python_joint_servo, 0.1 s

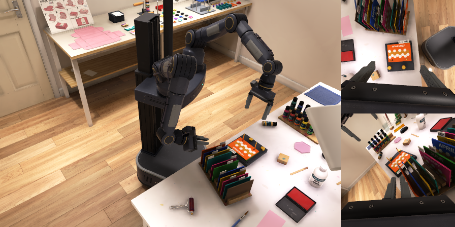R joints 37 45 -35 109 76 80 39, 366 -379 900, 63 63 -46, 46 -77 -44, 10. L joints -35 67 -7 54 9 64 81, 536 -174 997, -7 -33 -94, -80 59 -14, 110. Torso joints 572. Base. Camera 623 -1262 1826, -35 69 -64, 89 45 0
right.servo_j([0.648, 0.786, -0.619, 1.908, 1.323, 1.394, 0.683])
right.gripper.move(0.010)
left.servo_j([-0.618, 1.165, -0.122, 0.934, 0.159, 1.117, 1.417])
left.gripper.move(0.110)
torso.move(0.572)
base.move(0.000, 0.000, 0.000)

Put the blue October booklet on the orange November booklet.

right.servo_j([0.617, 0.741, -0.663, 1.839, 1.216, 1.352, 0.590])
